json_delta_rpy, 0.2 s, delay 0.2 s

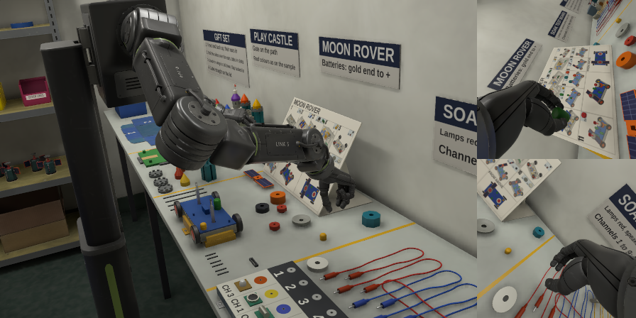R 406 -361 962, 0 0 -100, 99 17 0, 21, tips 12 22 104, 20 56 105, 6 56 105, -8 34 55, -18 33 50. L 454 243 981, 60 -3 -80, -53 73 -43, 15, tips 12 -25 104, 20 -52 106, 5 -53 105, -8 -36 47, -18 -35 43. Base. Camera -120 -1171 1451, 32 88 -35, 92 -38 -9

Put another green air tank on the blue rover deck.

{"left": {"position": {"x": -36.5, "y": -29.1, "z": -4.9}, "rotation": {"roll": 0.7, "pitch": 4.6, "yaw": -2.0}, "grip": 0.00}}
